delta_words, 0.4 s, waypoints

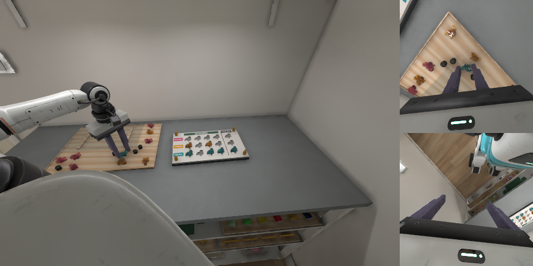R 321 103 -81, 0 100 0, -73 0 68, 128. L -323 455 438, 0 100 0, -54 0 -84, 34. Base. Head 43 39. Camera 486, 0 63 78, 100 0 0

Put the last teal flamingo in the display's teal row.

R right 0 L left 3 up 17 near 4 cw 1 close 34 B500500500
